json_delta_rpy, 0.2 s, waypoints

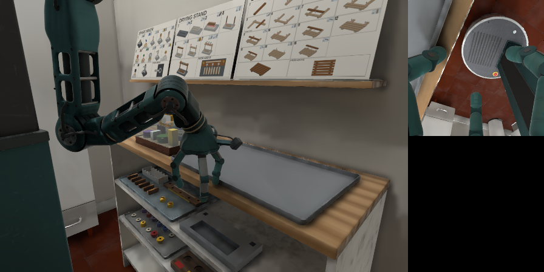R 212 -212 18, -1 0 -100, -96 27 1, 89, tips 0 -52 152, 45 26 152, -46 27 152. Camera -217 -525 287, 79 55 -25, 57 -82 -1

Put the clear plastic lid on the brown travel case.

{"arm": {"position": {"x": -3.3, "y": 1.2, "z": 2.9}, "rotation": {"roll": -0.1, "pitch": -0.2, "yaw": 0.0}, "grip": 0.61, "thumb": {"thumb_x": 0.0, "thumb_y": -2.4, "thumb_z": 0.0}, "index": {"index_x": 0.2, "index_y": 0.3, "index_z": 0.0}, "middle": {"middle_x": -0.5, "middle_y": 0.0, "middle_z": 0.6}}}
